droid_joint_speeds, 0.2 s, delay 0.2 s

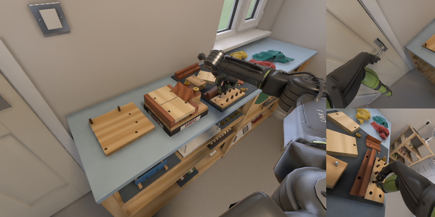R joints 82 64 -86 75 48 -94 100, 505 -575 67, -1 -6 -100, 2 -100 6, 3, tips 15 39 124, 23 56 125, 6 57 125, -10 41 61, -22 40 56. L joints 109 64 -72 102 83 -93 36, 480 327 318, 0 0 -100, -100 0 0, 96, tips 15 12 123, 21 -106 124, 4 -106 125, -13 -107 122, -28 -104 102. Torso joints 340. Base. Camera 96 -38 513, 65 -33 -69, -45 -89 0

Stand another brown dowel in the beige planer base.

[0.38, 0.09, -0.06, 0.60, 0.13, 0.04, -0.53, 1.00, 0.000, 0.000, 0.000, 0.000, 0.000, 0.000, 0.000, 0.000, 0.000, 0.000, 0.000, 0.000, 0.000, 0.000, 0.000, 0.01, -0.01, 0.00, -0.01, 0.00, -0.01, 0.00, 0.00, 0.000, 0.000, 0.000, 0.000, 0.000, 0.000, 0.000, 0.000, 0.000, 0.000, 0.000, 0.000, 0.000, 0.000, 0.000, -0.004, 0.000, 0.000, 0.00]
